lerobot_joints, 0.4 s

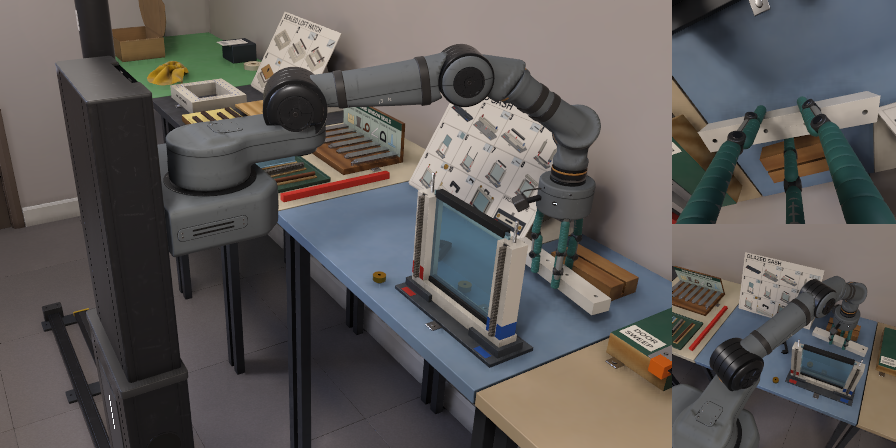R joints 1 24 74 50 -17 65 -66, 676 -214 52, 2 0 -100, -40 92 -1, 57. Torso joints 872. Base. Camera -296 -1056 769, 44 77 -45, 87 -49 1
{"j1.pos": 1.0, "j2.pos": 23.9, "j3.pos": 73.7, "j4.pos": 49.7, "j5.pos": -17.4, "j6.pos": 65.2, "j7.pos": -66.2, "grip.pos": 44, "t1.pos": 872.2, "forward.pos": 0.0, "left.pos": 0.0, "turn_left.pos": 0.0}

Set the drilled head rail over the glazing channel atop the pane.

{"j1.pos": -15.1, "j2.pos": 44.7, "j3.pos": 55.7, "j4.pos": 68.5, "j5.pos": -13.2, "j6.pos": 52.6, "j7.pos": -38.2, "grip.pos": 37, "t1.pos": 872.2, "forward.pos": 0.0, "left.pos": 0.1, "turn_left.pos": 0.0}
